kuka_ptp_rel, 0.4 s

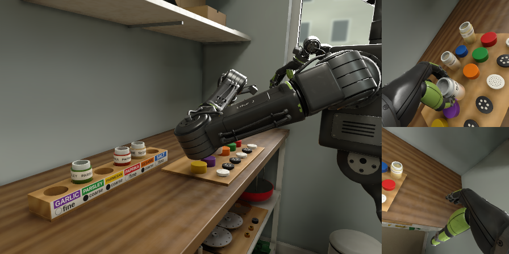R joints 87 78 -60 113 -101 85 -147, 453 -370 255, 0 0 -100, 100 0 0, 96, tips 15 -12 123, 21 106 124, 4 106 125, -13 107 122, -28 104 102. L joints 59 32 -57 118 40 -94 53, 474 78 107, 0 0 -100, -97 24 0, 43, tips 15 -16 124, 24 -75 125, 6 -74 125, -10 -40 62, -21 -39 57. Torso joints 422. Base. Camera -132 811 333, 69 -69 -21, -70 -71 2

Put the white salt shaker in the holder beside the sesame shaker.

R: PTP_REL {A1 -0.05, A2 0.13, A3 0.00, A4 -0.04, A5 0.07, A6 -0.12, A7 -0.12}
L: PTP_REL {A1 1.57, A2 6.20, A3 5.09, A4 -9.41, A5 6.65, A6 6.85, A7 -11.84}
L: GRIP(28.4)
L: SET_middle({middle_x 0.1, middle_y 1.8, middle_z -0.2})
L: SET_ring({ring_x 0.1, ring_y 0.0, ring_z -2.5})
L: SET_little({little_x 0.1, little_y -0.4, little_z -2.8})
